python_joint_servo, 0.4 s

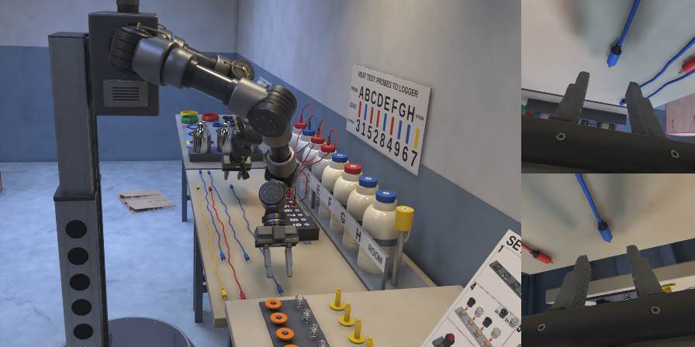R joints 74 25 -138 84 -73 -25 74, 430 -458 810, -2 -64 -77, 100 -3 1, 42. L joints 74 8 -138 83 -79 -14 88, 424 327 812, -4 63 -77, -100 -3 2, 42. Torso joints 858. Base. Camera 118 -1598 1460, 20 93 -31, 98 -20 5
right.servo_j([1.287, 0.437, -2.401, 1.458, -1.282, -0.440, 1.299])
right.gripper.move(0.042)
left.servo_j([1.285, 0.138, -2.407, 1.456, -1.379, -0.253, 1.540])
left.gripper.move(0.042)
torso.move(0.858)
base.move(0.000, 0.000, 0.000)

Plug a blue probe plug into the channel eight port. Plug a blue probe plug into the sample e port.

right.servo_j([1.275, 0.427, -2.410, 1.440, -1.285, -0.446, 1.291])
left.servo_j([1.260, 0.116, -2.423, 1.440, -1.395, -0.274, 1.571])
